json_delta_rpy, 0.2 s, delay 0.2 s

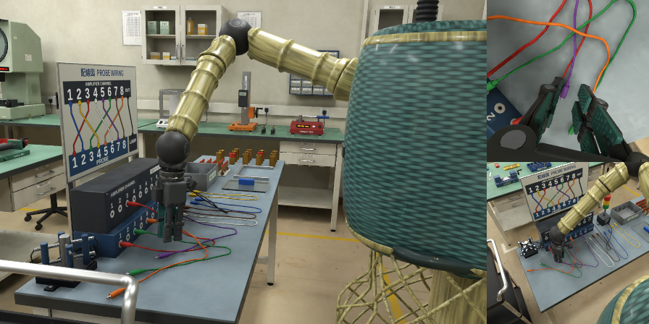R 636 46 71, 3 5 -100, -71 70 1, 26. Base. Camera 256 945 492, 19 -95 -22, -98 -21 3

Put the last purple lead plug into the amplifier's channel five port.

{"arm": {"position": {"x": 1.1, "y": -2.0, "z": -14.4}, "rotation": {"roll": -0.1, "pitch": 0.1, "yaw": -0.5}, "grip": 0.16}}
